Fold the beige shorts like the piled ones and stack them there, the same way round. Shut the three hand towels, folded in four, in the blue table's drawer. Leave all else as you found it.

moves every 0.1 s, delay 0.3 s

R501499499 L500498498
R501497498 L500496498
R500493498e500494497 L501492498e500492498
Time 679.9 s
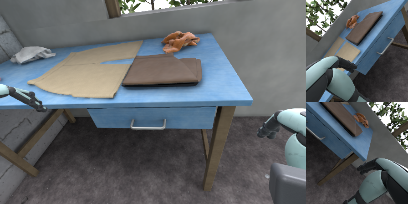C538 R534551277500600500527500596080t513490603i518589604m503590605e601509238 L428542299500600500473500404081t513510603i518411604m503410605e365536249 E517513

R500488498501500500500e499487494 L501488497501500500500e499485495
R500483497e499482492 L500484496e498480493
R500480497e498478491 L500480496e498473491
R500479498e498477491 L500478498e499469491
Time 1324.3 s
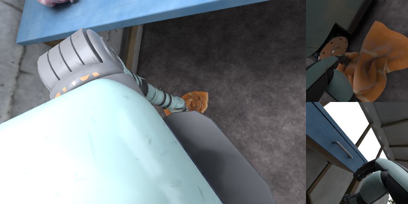C562 R600602226540552576546417533040t512513604i518566605m504566605e540583121 L440729287477577559463437568081t513531589i518390590m504390591e428609285 E557563

L501507498501498500500m500498499
L502506498501498500500
L503505498m499497498
L503504497501499501500
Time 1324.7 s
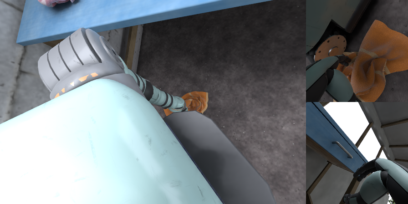C562 R600602226540552576546417533040t512513604i518566605m504566605e540584121 L439732287476578557460438568081t513531589i518390590m504391592e433611282 E557563

L502502495m499496497
Lm499496497
Lm500495496
hold
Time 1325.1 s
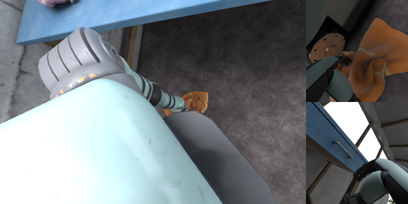C562 R600602226540552576546417533040t512513604i518566605m504566605e540584121 L438734287475579556459439568081t513531589i518390590m503391592e440612279 E557563

L504498497502500502500
L502498499504499503500m501494495
L499497501505498504500m501494495
L498497502505498504500
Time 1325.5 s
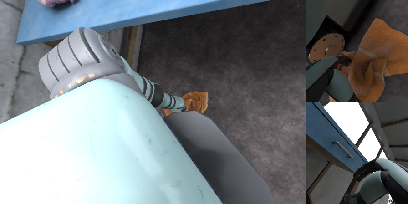C562 R600602226540552576546417533040t512513604i518566605m504566605e540584121 L438734287474579556459439567081t513531589i518390590m503391592e440612279 E557563

L497497503505498503500
L496496503504498503500m500501500
L495497503503498502500m500503503
L496497504503498502500m500504503
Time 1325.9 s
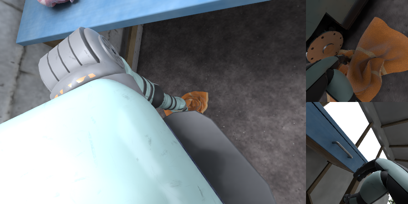C562 R600602226540552576546417533040t512513604i518566605m504566605e540584121 L437733288469574560459433562081t513531589i518390590m504385588e441612278 E557563

L497497503503498502500
L496497503502498502500
L495497503502497502500
L495498503502498502500
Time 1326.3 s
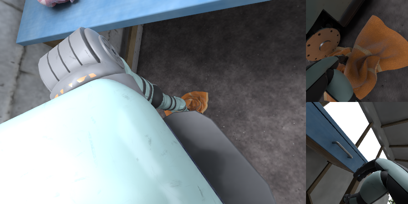C562 R600602226540552576546417533040t512513604i518566605m504566605e540584121 L435733290465570562460429558081t513531589i518390590m504388590e440612277 E557563

L496498503502498501500
L496498504502498501500
L496498504501498501500m500501501
L497498502
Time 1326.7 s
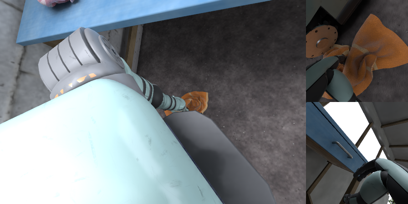C562 R600602226540552576546417533040t512513604i518566605m504566605e540584121 L433732291461568562460426554081t513531589i518390590m504389590e440612277 E557563

L498499500501499500500
L500499500
L500498500500500500500
hold
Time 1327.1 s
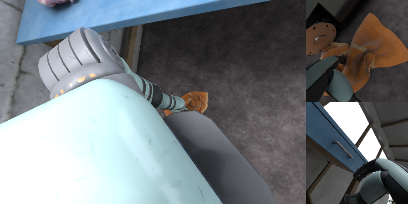C562 R600602226540552576545417533040t512513604i518566605m504566605e540584121 L432732292459567563459425553081t513531589i518390590m503389591e441612278 E557563

hold
R499499500 L500499499t500498502i500503502m500503502
L501500499499500499500t500495504i500505503m500503501
L501500499498500499500t500498502i500503502m500502502
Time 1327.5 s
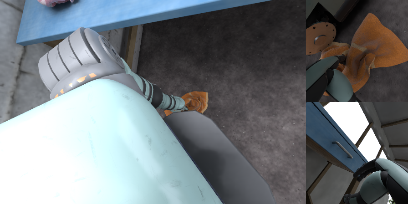C562 R600602226540552576546417533040t512513604i518566605m504566605e540584121 L432732292459567562459425553081t513531589i518390590m503389591e440612278 E557563

L500499499498500499500t500496503i500504504m500504504
L500499499499500499500i500503503m500504504
L500499498499500499500t500495504i500504504m500505504
L500499498498500499500t500493505i500506504m500506504
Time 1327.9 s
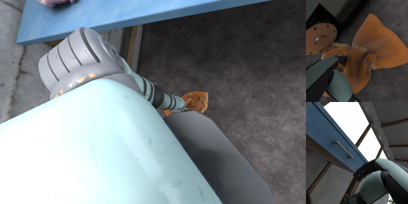C562 R600602226540552576546417533040t512513604i518566605m504566605e540584121 L432732292460568561458427554081t513528592i518393592m503391592e441612278 E557563

L500499499498500499500t500496503i500506504m500506504
L500500500499500499500t500493504i500507504m500506503
L500500500499500499500t500493504i500506503m500505503
L500499499499500499500t500493504i500505503m500505503
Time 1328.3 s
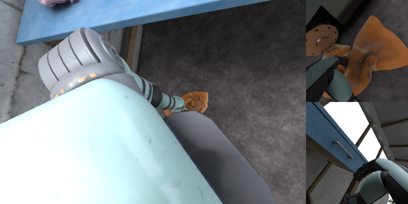C562 R600602226540552576546417533040t512513604i518566605m504566605e540584121 L433732291461570559457429556081t513522597i518399597m503398598e439612278 E557563

L500499499499500499500t500494504i500504503m500506505
L500499499499500499500t500495503i500503502m500504503
L501499499499500499500t500495503i500505503m500505503
L500499500499500499500t500495502i500506503m500506502
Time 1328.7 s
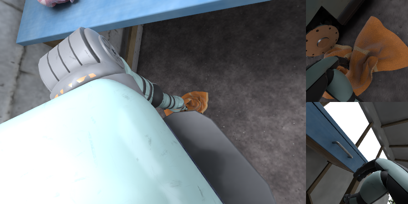C562 R600602226540552576546417533040t512513604i518566605m504566605e540584121 L433733291462572558456431557081t513515601i518405601m503403601e440612278 E557563

L500499501499500499500t500495502i500506503m500506502
Li500506502m500505501
Lt500496501m500504501
L499499499499500499500t500495500i500505500m500506500
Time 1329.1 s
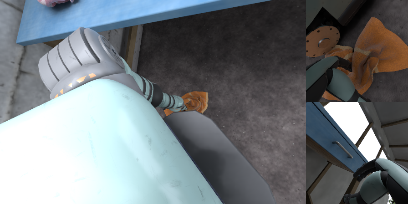C562 R600602226540552576546417533040t512513604i518566605m504566605e540584121 L433733291463573557455432558081t513509604i518411604m503410605e440612279 E557563

Li500505500
Lm500505500
Lt500492501i500505501
Lt500500501i500501500
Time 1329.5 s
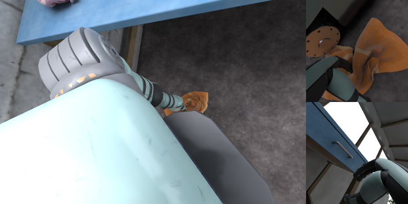C562 R600602226540552576546417533040t512513604i518566605m504566605e540584121 L433733290463574556454433559074t513503605i518417605m503415605e440612279 E557563

Lt500501500i500499500
Lm500501500
Li500499500
Lt500491501i500508501m500504500
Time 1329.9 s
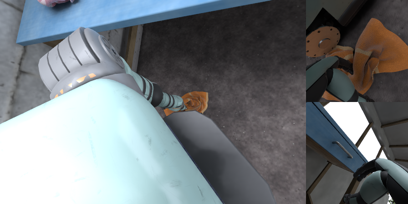C562 R600602226540552576546417533040t512513604i518566605m504566605e540584121 L433733290463574556454433559070t513501605i518420605m503418605e440612279 E557563

L499498500499500499500t500499500i500501500m500502500
Lt500496500i500504500m500505500
Lt500491500i500504500
L500499499t500501500i500499500m500501500
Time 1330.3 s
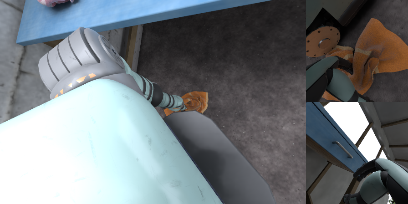C562 R600602226540552576546417533040t512513604i518566605m504566605e540584121 L432733291464575556454434559064t513498605i518423606m503420605e439612279 E557563

L500499499499500499500t500497500i500503500m500505500
Lt500499499m500505500
L499499500t500499499i500506499
L499499500499500500500t500498500i500503500m500505500
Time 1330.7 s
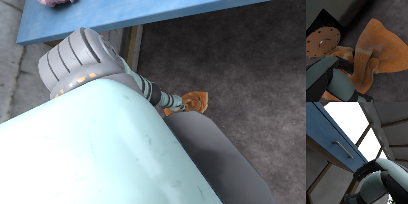C562 R600602226540552576546417533040t512513604i518566605m504566605e540584121 L433733290464576555454435560060t513496605i518423606m503423605e438612280 E557563

L500499500499500499500t500496500i500504500m500505500
Lt500495500i500505500m500505500
Li500504500m500505500
L499499499499500500500t500496500i500504500m500505500
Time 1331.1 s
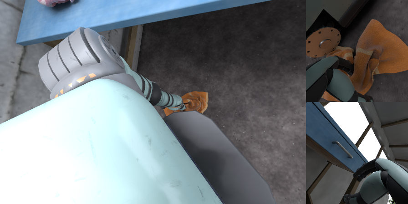C562 R600602226540552576546417533040t512513604i518566605m504566605e540584121 L432733290465576554453436561052t513493605i518428606m503430605e439612280 E557563

L499499499499500499500t500496500i500505500m500505500
Lt500496500i500505500m500504500
Lt500496500i500505500
L500499500499500500500i500502500
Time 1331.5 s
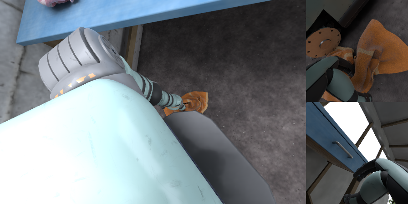C562 R600602226540552576546417533040t512513604i518566605m504566605e540584121 L432733290465577553453437561041t513488605i518434606m503435605e439612280 E557563

Lt501486497i500510498m500505498
Lt500499500i500501500m500501500
Lt499500500
Lt499505501m500498501
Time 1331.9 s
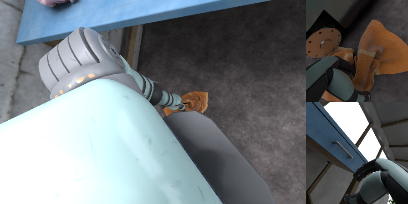C562 R600602226540552576546417533040t512513604i518566605m504566605e540584121 L432734290466578553453437562032t513483604i517439605m503439605e440612281 E557563

hold
Lt500499500i500502500m500501500
Lt501494499i500504499
Lt500499500i500501500m500501500
Lt500493499i500505499m500502499
Lt501482495i500512497m500507498
Lt500499500i500503500m500503500
Lt500496499i500503499m500502500
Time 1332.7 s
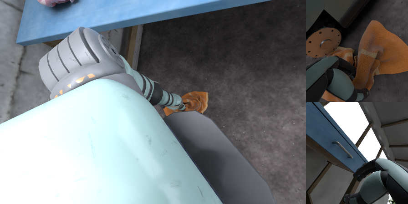C562 R600602226540552576546417533040t512513604i518566605m504566605e540584121 L432734290466578553453437562027t513480604i517441605m503440605e440612281 E557563

Lt501487496i500509498m500505499
Lt503473488i499518493m500510497
Lt505469482i499522490m500512495
Lt504471482i499522489m501512495
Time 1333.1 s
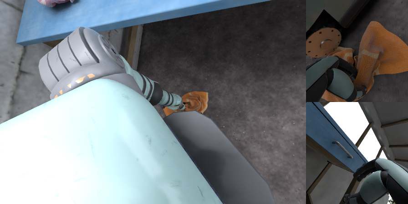C562 R600602226540552576546417533040t512513604i518566605m504566605e540584121 L432734290466578553453437562012t513471602i518449604m503444604e440612281 E557563

Lt505471482
Lt505471482i499523489
Lt505470481i499524488m500510496
Lt505469481i499525488m499511496
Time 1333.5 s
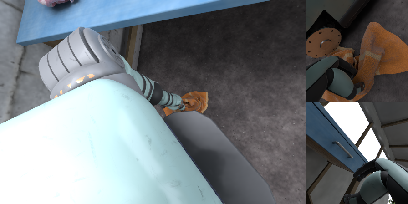C562 R600602226540552576546417533040t512513604i518566605m504566605e540584121 L432734290466578553453437562002t514465601i517450604m504450603e440612281 E557563

Lt505469480i498525487
Lt505468480i499526487m500512495
Lt505467479i499527486
hold
Lt505466478i499527485m501512494
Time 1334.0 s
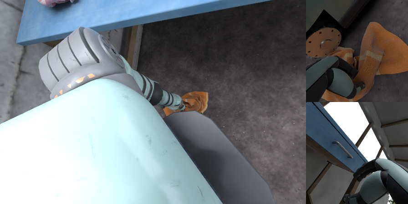C562 R600602226540552576546417533040t512513604i518566605m504566605e540584121 L432734290466578553453437562002t514466602i518451605m503452604e440612281 E557563

Li499528485m500513494
Lm500513494
hold
Lt506465477
Li498528484
hold
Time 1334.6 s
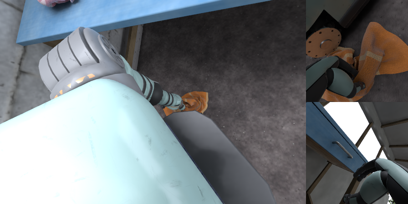C562 R600602226540552576546417533040t512513604i518566605m504566605e540584121 L432734290466578553453437562002t513466603i517451605m502453604e440612281 E557563

Lm502513493
L501498501t505464477
L502496502501502499500
L500493500500504500500e481495518
L498491499500505500500e483493523
L497489498500506500500i497529484
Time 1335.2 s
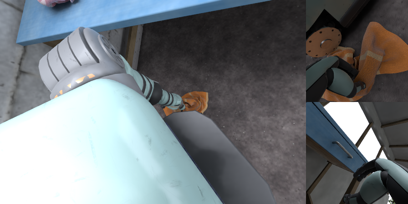C562 R600602226540552576546417533040t512513604i518566605m504566605e540584121 L433733291467578554453437562001t514466603i518451605m506453605e437611282 E557563

L498488498500507500500
L498487499499506500500t504464476
L499487500499505500500
L499487500500504500500
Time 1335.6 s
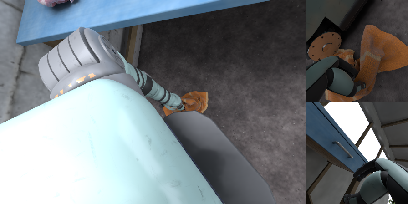C562 R600602226540552576545417533040t512513604i518566605m504566605e540584121 L432729290471577557459437566001t515466603i518451606m506453605e429608291 E557563

L499486500500503500500e487492510
L499486500500503500500e486492508
L500486500500503499500
L500486500500504499500
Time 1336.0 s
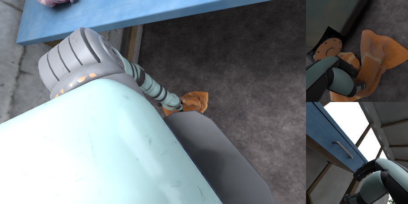C562 R600602226540552576546417533040t512513604i518566605m504566605e540584121 L432723290475578558464437569001t515466603i518451606m506453605e424604298 E557563

L499486500500504500500
L499486499501503500500
L500485499501503500500
L500485499500503500500
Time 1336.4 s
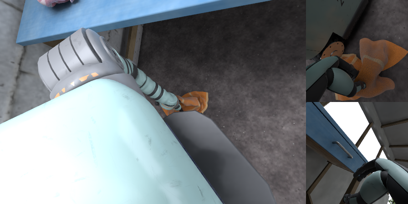C562 R600602226540552576545417533040t512513604i518566605m504566605e541584121 L432717290478578559467438571001t515466603i518451606m506453605e419601302 E557563

L499485499500503500500
L499484499500503500500
L499484499500503500500
L499484499500504500500
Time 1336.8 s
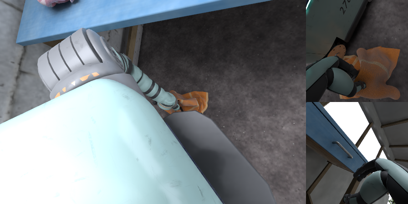C562 R600602226540552576545417533040t512513604i518566605m504566605e540584121 L432711289481578560471437572001t515466603i518451606m506453605e416597306 E557563

L500484499500504500500
L500485499500503500500
L499488500
L499492500500501500500
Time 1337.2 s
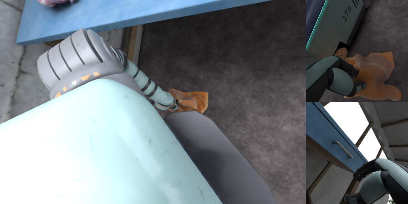C562 R600602226540552576545417533040t512513604i518566605m504566605e541584121 L432704289484578561475437574001t515466603i518451606m506453605e413593310 E557563

L500496500
L500498499
hold
hold
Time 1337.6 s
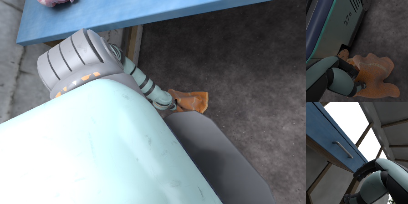C562 R600602226540552576545417533040t512513604i518566605m504566605e541584121 L432701289485578561476437574001t515466603i518451606m506453605e412591312 E557563

hold
hold
hold
hold
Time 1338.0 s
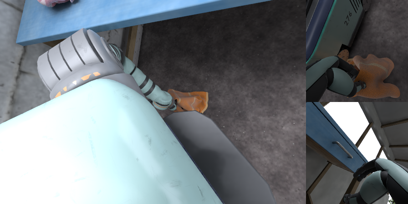C562 R600602226540552576545417533040t512513604i518566605m504566605e541584121 L432701289485578561476438574001t515466603i518451606m506453605e412591312 E557563

hold
B499493500
B497480500
R501500497 B494468500
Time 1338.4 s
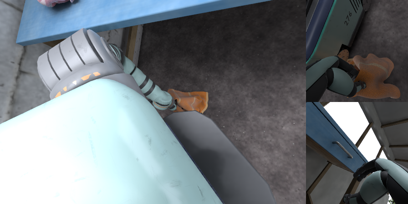C562 R600602226540552576545417533040t512513604i518566605m504566605e541584121 L432701289485578561476437574001t515466603i518451606m506453605e412591312 E557563

B492457499
B490448499
B489443499
B489441499
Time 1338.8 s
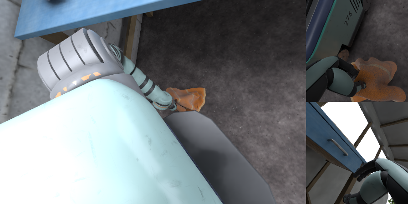C562 R600602226540552576545417533040t512513604i518566605m504566605e541583121 L432701288485578561476438574001t515466603i518451606m506453605e412591312 E557563

B489443500
B490448500
B492456499
B494466499
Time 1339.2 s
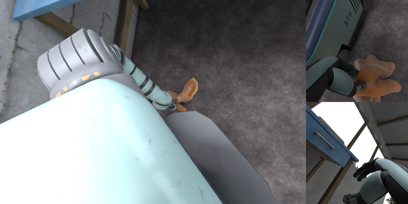C562 R600602226540552576546417532040t512513604i518566605m504566605e540584122 L432701289485578561476437574001t515466603i518451606m506453605e411591313 E557563

B496478500
hold
hold
B500500500
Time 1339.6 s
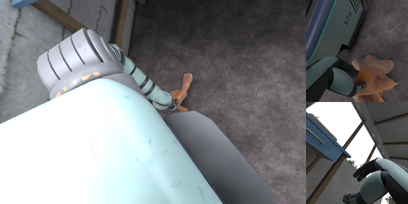C562 R600603227540552576546417532040t512513604i518566605m504566605e540584122 L432701290485578561476437574001t515466603i518451606m506453605e411591313 E557563

hold
R500494498 L501494500
R500484499501500499500e500490501 L503488502501500499500e500489499
R499475500e501479501 L503480503e500480496
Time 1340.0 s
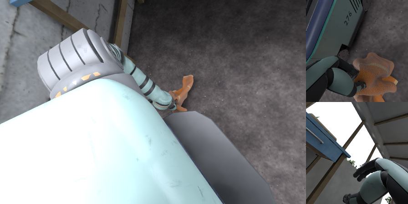C562 R600602226540552576545417533040t512513604i518566605m504566605e541583121 L432701289485578561476438574001t515466603i518451606m506453605e412591312 E557563

R498471500e500476502 L501474501e500474495
R499474499e498478503 L499474498e504475500
R500479500e499478503 L499477498e516477507
R500486500e502477503 L498483498e527479509
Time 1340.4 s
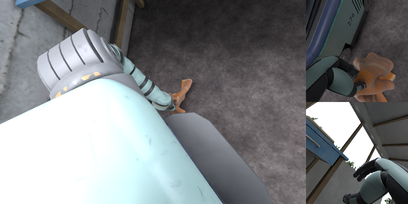C564 R604602228542550576545416531040t512513604i518566605m504566605e543586124 L439703294487578562476437574001t515466603i518451606m506453605e416593316 E557563

R499494499499500501500e504478503 L496490498499500501500e528484504
R499500499 L496496499e518493501
Le507500502
hold
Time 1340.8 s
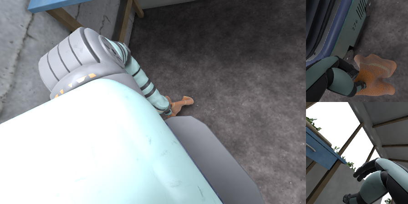C565 R610610231543551575546417531040t512513604i518566605m504566605e547590128 L445709299488578562478437575001t515466603i518451606m506453605e433597323 E557563

hold
hold
hold
hold
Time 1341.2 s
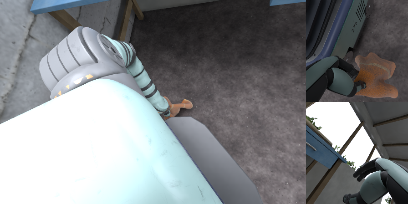C565 R610611231542552574546417531040t512513604i518566605m504566605e547590128 L445710298488578561478438575001t515466603i518451606m506453605e434598324 E557563

hold
hold
hold
hold
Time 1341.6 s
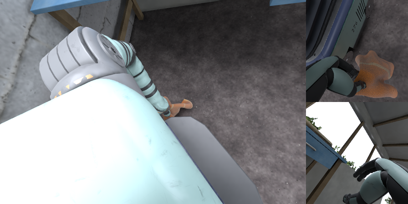C565 R610611231543552574546417531040t512513604i518566605m504566605e548590128 L445710299488578561478438575001t515466603i518451606m506453605e434598324 E557563

hold
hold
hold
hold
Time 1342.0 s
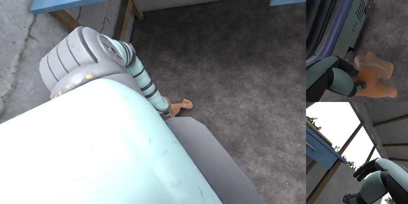C565 R610611231543552574546417531040t512513604i518566605m504566605e548590128 L445710299488578561478438575001t515466603i518451606m506453605e434598324 E557563

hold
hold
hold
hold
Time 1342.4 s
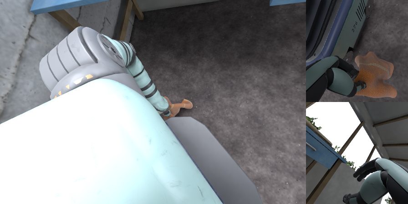C565 R610611231543552574546417531040t512513604i518566605m504566605e548590128 L445710299488578561478438575001t515466603i518451606m506453605e434598324 E557563

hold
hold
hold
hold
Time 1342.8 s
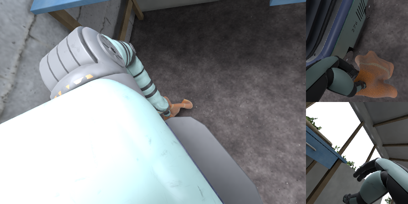C565 R610611231543552574546417531040t512513604i518566605m504566605e548590128 L445710299488578561478438575001t515466603i518451606m506453605e434598324 E557563

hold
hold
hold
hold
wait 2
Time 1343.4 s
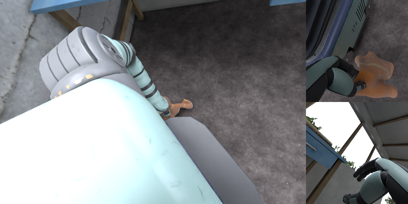C565 R610611231543552574546417531040t512513604i518566605m504566605e548590128 L445710299488578561478438575001t515466603i518451606m506453605e434598324 E557563

L498497501500503500500
L497494502500507500500e496496502
L496491503500512500500e493494504
L496488504500515500500e496492508
L495487505500516500500
